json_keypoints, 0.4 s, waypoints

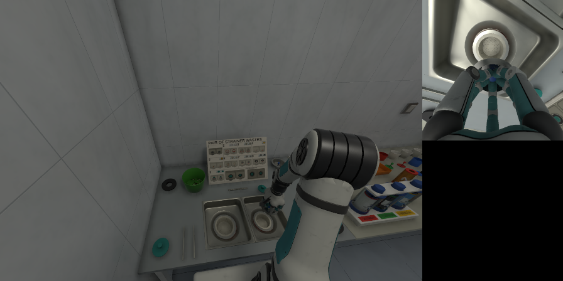R 417 -204 893, 0 -1 -100, 88 -48 1, 10, tips 0 -12 146, 12 -4 146, 8 11 147, -8 11 147, -13 -4 146. Base. Camera 28 175 1649, 82 -10 -57, -13 -99 0
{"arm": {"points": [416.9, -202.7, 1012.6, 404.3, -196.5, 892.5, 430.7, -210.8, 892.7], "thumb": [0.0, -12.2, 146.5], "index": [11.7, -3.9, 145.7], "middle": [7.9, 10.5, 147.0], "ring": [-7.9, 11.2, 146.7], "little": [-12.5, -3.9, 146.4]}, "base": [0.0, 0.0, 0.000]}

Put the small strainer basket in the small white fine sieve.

{"arm": {"points": [402.2, -182.7, 942.9, 393.6, -178.2, 822.9, 411.1, -187.8, 822.9], "thumb": [0.0, -5.6, 142.9], "index": [3.4, -1.1, 141.0], "middle": [1.8, 2.4, 141.8], "ring": [-2.0, 3.8, 141.6], "little": [-3.1, -1.2, 140.7]}}
